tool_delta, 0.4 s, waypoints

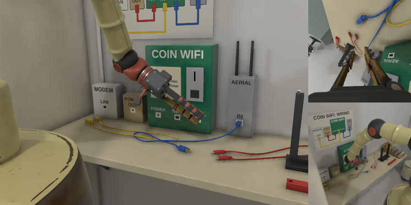R 118 249 790, 76 57 -30, 1 45 89, 33. Camera 350, -1 25 97, 100 3 0

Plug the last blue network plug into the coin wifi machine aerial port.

R527483484501528550500
